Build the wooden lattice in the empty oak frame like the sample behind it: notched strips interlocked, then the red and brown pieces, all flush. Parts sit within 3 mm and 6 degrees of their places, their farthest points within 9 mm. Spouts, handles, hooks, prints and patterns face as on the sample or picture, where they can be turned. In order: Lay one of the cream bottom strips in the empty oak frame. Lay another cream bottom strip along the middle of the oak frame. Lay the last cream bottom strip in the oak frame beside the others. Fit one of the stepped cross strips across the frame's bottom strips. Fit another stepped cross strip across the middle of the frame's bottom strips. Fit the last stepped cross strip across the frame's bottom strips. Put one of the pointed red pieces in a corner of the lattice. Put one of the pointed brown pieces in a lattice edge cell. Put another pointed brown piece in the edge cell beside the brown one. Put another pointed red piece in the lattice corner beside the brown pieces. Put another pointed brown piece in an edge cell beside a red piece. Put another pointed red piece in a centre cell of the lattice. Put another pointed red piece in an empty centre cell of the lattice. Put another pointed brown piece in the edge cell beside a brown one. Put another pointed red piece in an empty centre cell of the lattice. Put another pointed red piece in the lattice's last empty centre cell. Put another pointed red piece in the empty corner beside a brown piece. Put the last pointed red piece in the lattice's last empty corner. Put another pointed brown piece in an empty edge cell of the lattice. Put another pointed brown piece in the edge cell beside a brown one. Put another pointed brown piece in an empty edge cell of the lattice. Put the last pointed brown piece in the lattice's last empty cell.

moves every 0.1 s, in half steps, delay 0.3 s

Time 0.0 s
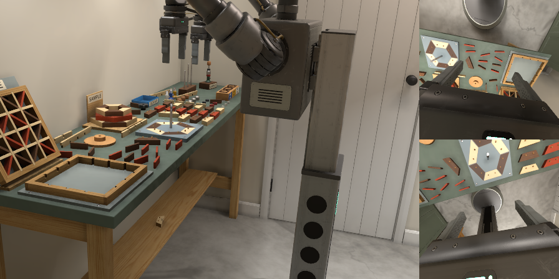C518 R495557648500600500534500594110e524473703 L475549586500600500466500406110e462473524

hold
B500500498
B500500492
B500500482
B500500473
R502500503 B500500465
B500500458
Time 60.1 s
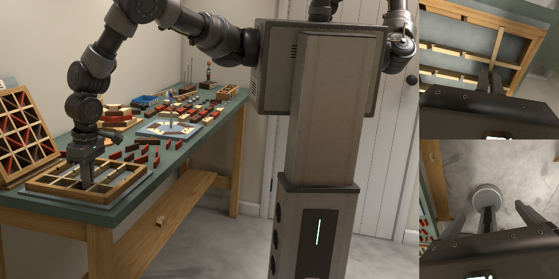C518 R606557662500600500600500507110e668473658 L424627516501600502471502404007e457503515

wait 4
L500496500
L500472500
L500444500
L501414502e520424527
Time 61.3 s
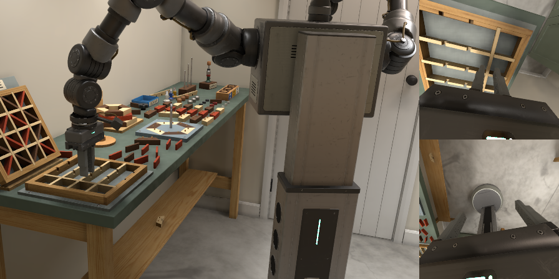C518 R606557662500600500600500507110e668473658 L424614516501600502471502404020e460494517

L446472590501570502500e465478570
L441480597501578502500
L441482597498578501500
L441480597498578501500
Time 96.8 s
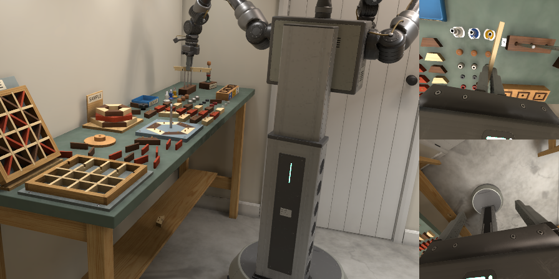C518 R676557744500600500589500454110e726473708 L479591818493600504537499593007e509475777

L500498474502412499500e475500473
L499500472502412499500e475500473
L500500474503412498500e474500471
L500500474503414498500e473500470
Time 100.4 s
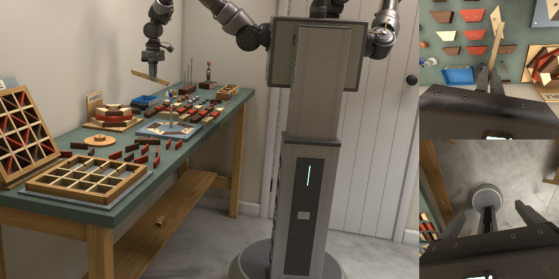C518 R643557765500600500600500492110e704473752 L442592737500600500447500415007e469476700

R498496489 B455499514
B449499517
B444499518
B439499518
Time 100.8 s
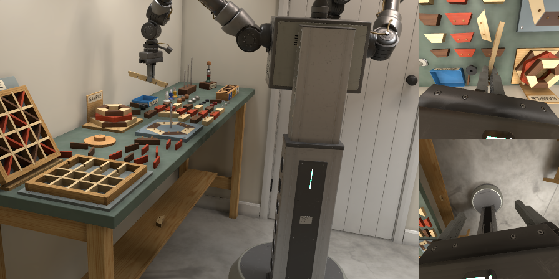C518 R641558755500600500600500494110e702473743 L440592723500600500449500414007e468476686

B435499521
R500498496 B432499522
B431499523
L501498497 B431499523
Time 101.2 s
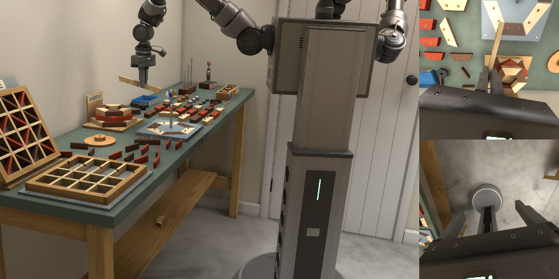C518 R635558733500600500600500500110e697473724 L436592689500600500453500412007e466476654

B432498522
B434499522
B438499519
B443499518
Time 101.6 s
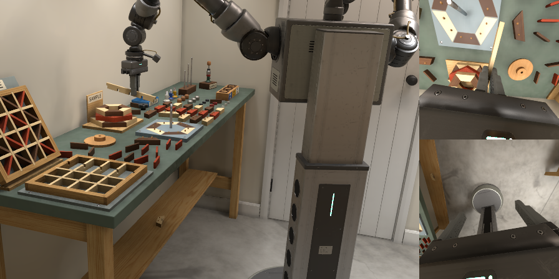C518 R630557704500600500600500507110e692473700 L434592647500600500459500409007e467476615

L502500503500502500500 B450499517
B458499514
B465499511
B473500508
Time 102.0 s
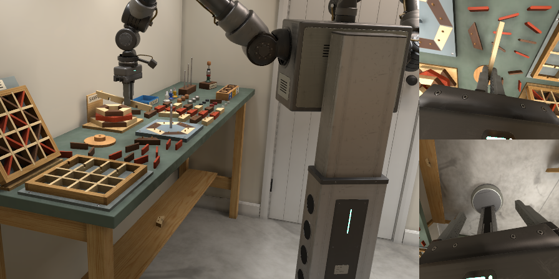C518 R627557678500600500599500513110e688473678 L435591609500600500465500406007e469476579

B482500504
L499500503 B491500503
hold
hold
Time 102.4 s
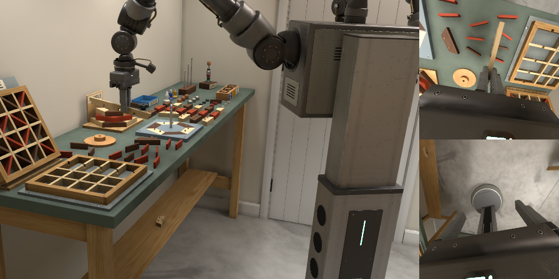C518 R625557663500600500599500517110e687473665 L437591587500600500468501405007e472476558

hold
hold
hold
L496514472501500497500
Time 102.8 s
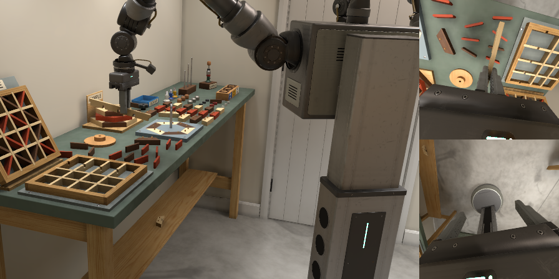C518 R625557661500600500599500517110e687473664 L437592584500600500468500405007e472476555

L490530444503500493500
L484544420503500491500
L481550405503498491500
L484554401503498491500
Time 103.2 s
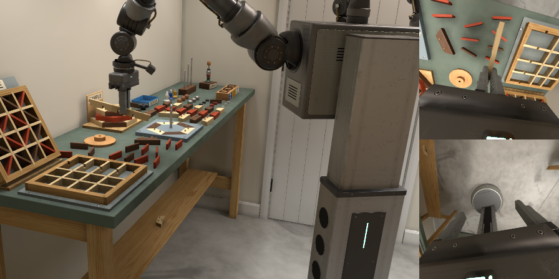C518 R626557661500600500599500517110e687473664 L437592582501600500468500405007e472477554

L484552401503498491500
L484552401502500489500e479546475
L485552407502500489500e478548481
L488550427503500493500e480546484
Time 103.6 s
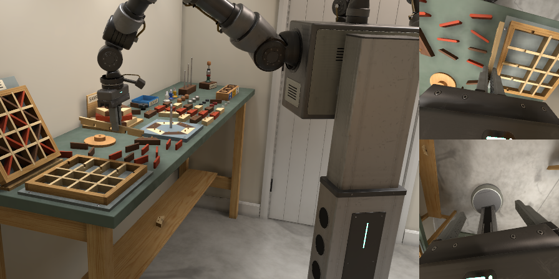C518 R625557661500600500599500517110e687473664 L433602565508600503469506405007e469484546

L495548451502500496500
L501540476
L505530492
L504516502
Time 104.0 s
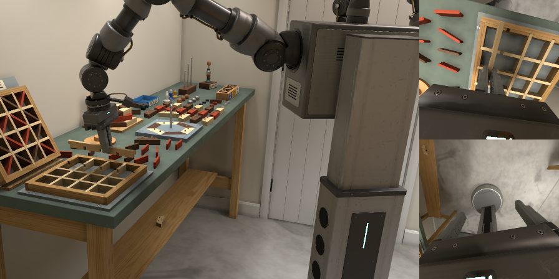C518 R625557661500600500599500517110e687473664 L430613546515599506470510405007e465494541

L502506503
hold
hold
hold
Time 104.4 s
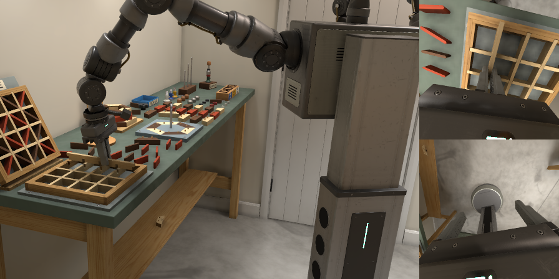C518 R625557661500600500599500517110e687473664 L431620543516599506470511405007e463499540

L500502500500498500500
L501504502502498499500
L501508502
L500510500
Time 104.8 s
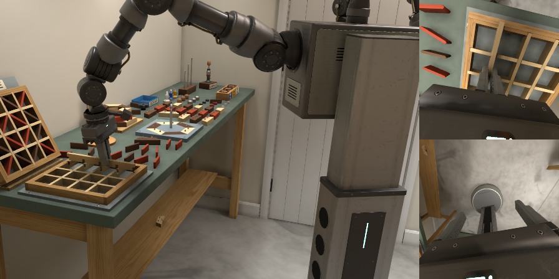C518 R625557661500600500599500517110e687473664 L431620543516599506470511405007e462499540

L500512500
L500512500
L500514500
L500516500
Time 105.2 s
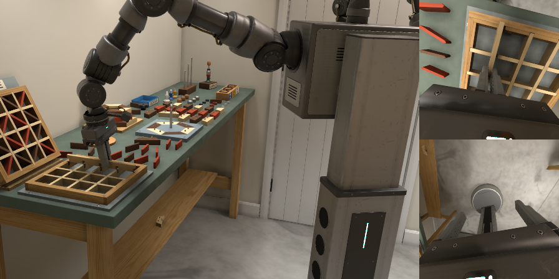C518 R625557661500600500599500517110e687473664 L431621544516598507471512405007e462501540

L500514496500500500500
L497510492
L497508488
L496506486
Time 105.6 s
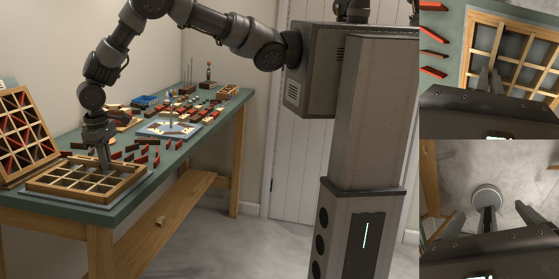C518 R626557661500600500599500517110e687473664 L431623543517598507471512405007e461502540

L495504484
L494504483497500502500
L494506483491500504500
L495508484486500504500
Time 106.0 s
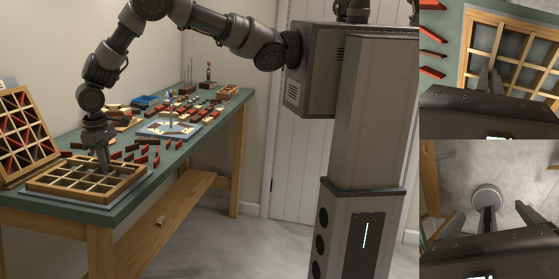C518 R626557661500600500599500517110e687473664 L431624543517598508471513405007e461504539

L497510488484498505500
L497512492486498504500
L500516496491500504500
L499516498494500502500
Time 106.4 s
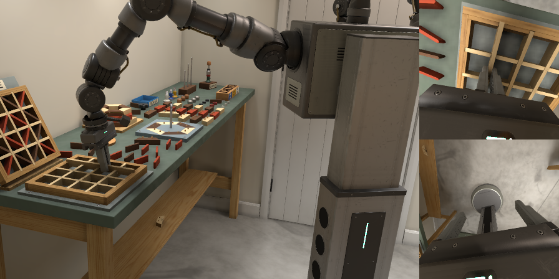C518 R626557662500600500599500517110e687473664 L431624542516599505471509405007e461503541

L500516500
L499514498
L501514497498498501500
L500512500
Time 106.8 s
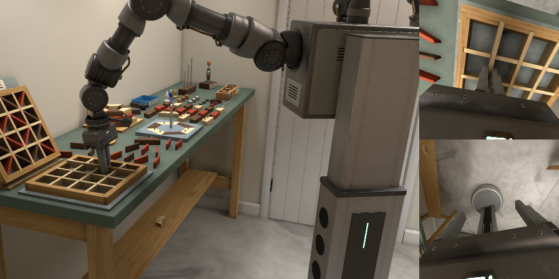C518 R626557661500600500599500517110e687473664 L431625542514599498471503404007e460503543

hold
L500510500
hold
L498502501500500500500
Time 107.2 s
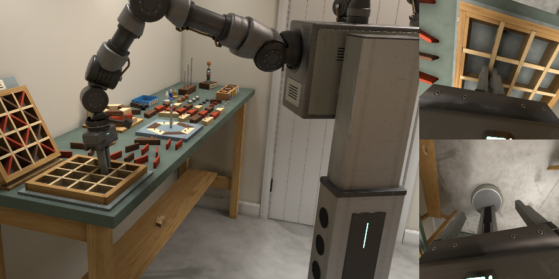C518 R626557661500600500599500517110e687473664 L431626542514599497471501404007e459504543

hold
hold
hold
L500500500
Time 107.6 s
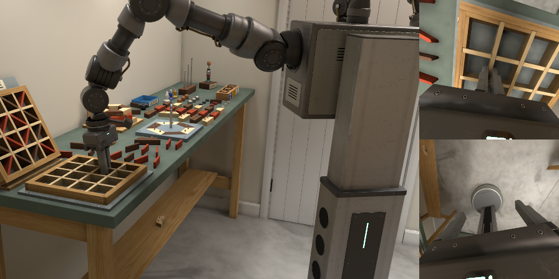C518 R626557661500600500599500517110e687473664 L431626542514599497471501404007e459504543

hold
R500500500
hold
hold
L500500500500500500513
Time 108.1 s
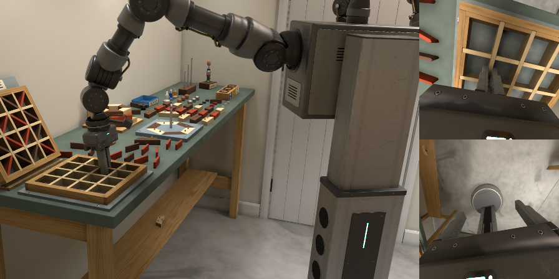C518 R625557661500600500599500517110e687473664 L431626542514599497471501404007e459504543

hold
hold
hold
L500500500
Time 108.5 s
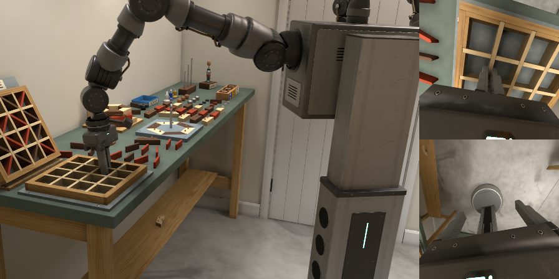C518 R626557661500600500599500517110e687473664 L431626542514599497471501404007e459504543

hold
L500490500
L500468500
L492452510500498504500
L473450529501492509500
L450464549501488513500
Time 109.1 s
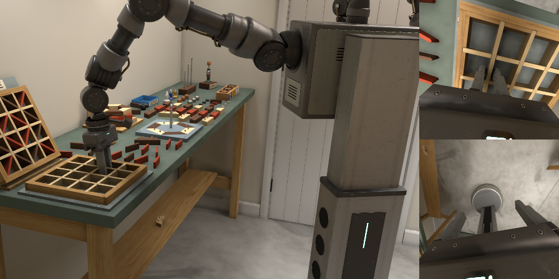C518 R625557661500600500599500517110e687473664 L430626542514599497471501404020e460504543

L431482563502486518500
L422496572504484521500
L421502573504484524500
L420500575504484524500
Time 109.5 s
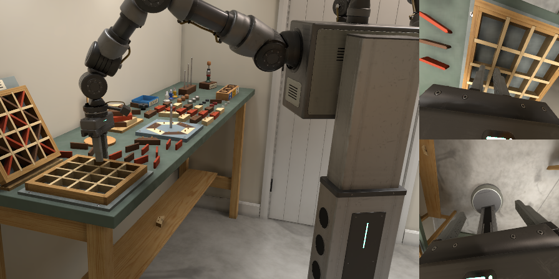C518 R626557661500600500599500517110e687473664 L425617547508600498475500403020e462498543

L422498574502482522500
L423498573502482522500
L424500570504482524500
L431502563502484522500
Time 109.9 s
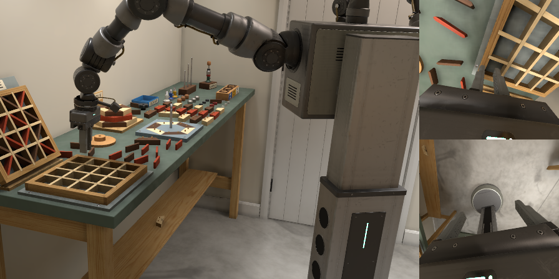C518 R625557661500600500599500517110e687473664 L409617562493600500486499401020e459503547

L445510547503490515500
L463518531501496509500
L480522513500498504500
L492518503
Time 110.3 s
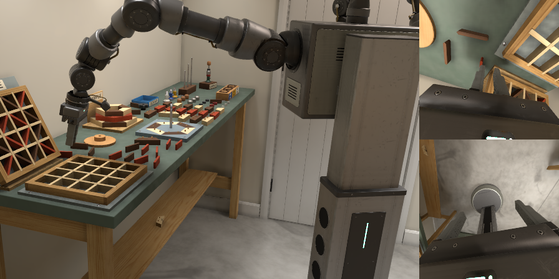C518 R625557661500600500599500517110e687473664 L394616576478598500499500400020e455511553

L497510499
hold
hold
hold
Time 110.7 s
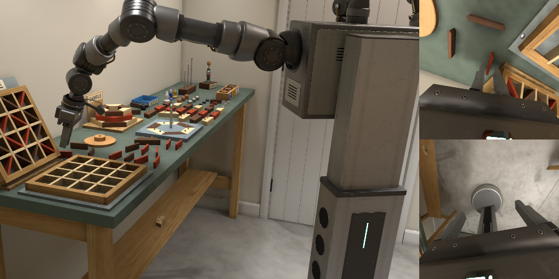C518 R625557661500600500599500517110e687473664 L388620580474597500502500400020e452517556

hold
L498506501
L497514499
L494524499
L493530500500502500500
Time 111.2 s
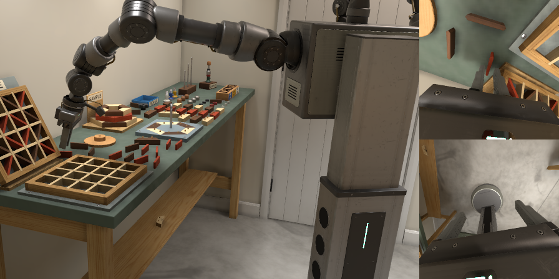C518 R625557661500600500599500517110e687473664 L388621580474597500501500400020e452518556

L493526500
L497518499
L499508498
L500502500
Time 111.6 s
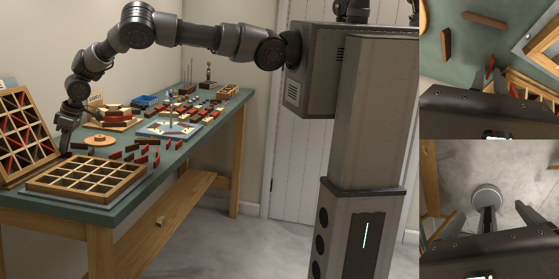C518 R625557661500600500599500517110e687473664 L387626580474597500500500400020e452522557

hold
L501500502500500500480
hold
L500500500
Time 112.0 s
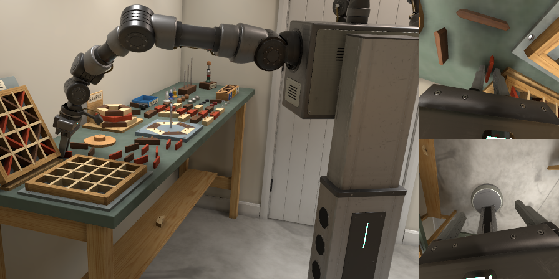C518 R626557661500600500599500517110e687473664 L387628580474597500500500400020e451524557

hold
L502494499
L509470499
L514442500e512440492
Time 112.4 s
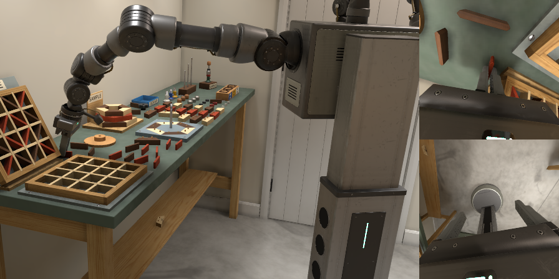C518 R625557661500600500599500517110e687473664 L387628580474597500500500400006e451524557

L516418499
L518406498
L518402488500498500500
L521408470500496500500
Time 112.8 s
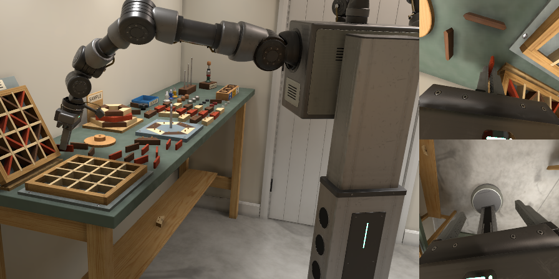C518 R625557661500600500599500517110e687473664 L388620580474597500500500400006e452518556

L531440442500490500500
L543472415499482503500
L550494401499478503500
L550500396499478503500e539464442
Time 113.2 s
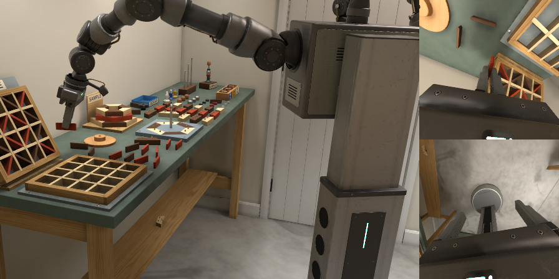C518 R625557661500600500599500517110e687473664 L392602576473596500502500400006e457503552

L543500396499478503500e536472448
L533500393499478503500e533480452
L517500389498476504500
L498500390498474504500
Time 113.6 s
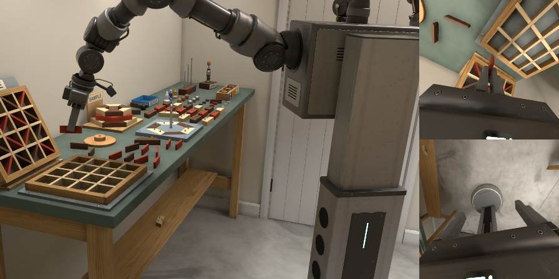C518 R625557661500600500599500517110e687473664 L402600556472596495517500401006e465494540

L477500391499470506500e512524452
L467506397499470506500e506548444
L471528421498478504500e498566449
L478552448497488502500e486568471
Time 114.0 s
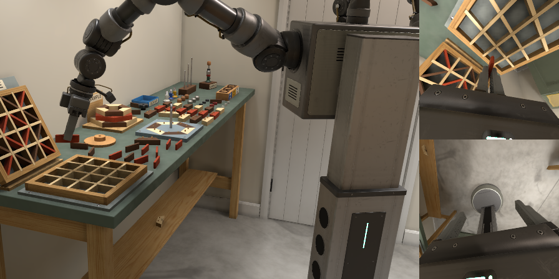C518 R626557661500600500599500517110e687473664 L404600534470595489534500406006e471492531

L479572471
L476576485e473568503
L481560493e481558500
L488536496e491540497
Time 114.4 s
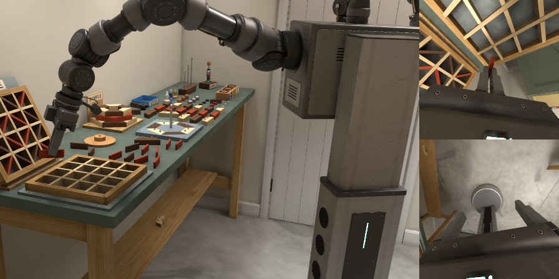C518 R625557661500600500599500517110e687473664 L399607519470594485547500412006e471503521

L495516496
hold
L501500502
L501500502
